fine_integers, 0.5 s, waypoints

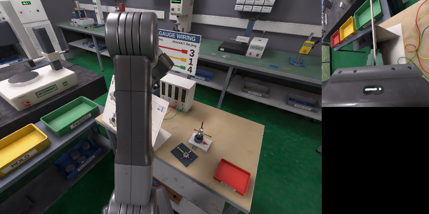R 589 -101 237, 27 65 -71, 45 -73 -51, 3. Base. Camera -87 -28 681, 73 -24 -64, -31 -95 0
58850,-10097,23703,-23830,-4592,-5552,279,0,0,0

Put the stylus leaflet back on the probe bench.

61898,-13972,23615,-23881,-4519,-5509,48,10,-7,-7
